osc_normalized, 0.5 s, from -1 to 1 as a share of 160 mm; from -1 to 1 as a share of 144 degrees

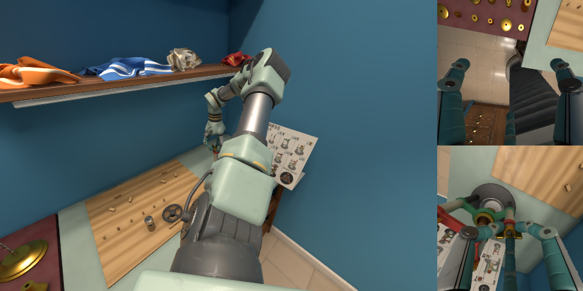R 114 -722 221, 0 0 -100, 70 -71 0, 23, tips 0 -20 146, 16 9 145, -17 10 146. L 451 -29 325, 0 0 -100, 0 -100 0, 142, tips 0 82 147, 71 -41 147, -71 -41 147. Base. Head -84 32. Camera 33 -93 635, 9 -84 -53, -99 -10 0

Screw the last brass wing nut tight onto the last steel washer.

[0.000, 0.001, 0.183, 0.001, 0.000, 0.026, 0.64, 0.000, -0.008, 0.001, 0.009, 0.008, 0.003, -0.012, 0.010, 0.002, 0.000, 0.000, 0.000, 0.000, 0.000, 0.000, -1.00, 0.000, 0.000, 0.000, 0.000, 0.000, 0.000, 0.000, 0.000, 0.000, 0.000, 0.000, 0.000, 0.000, 0.000]
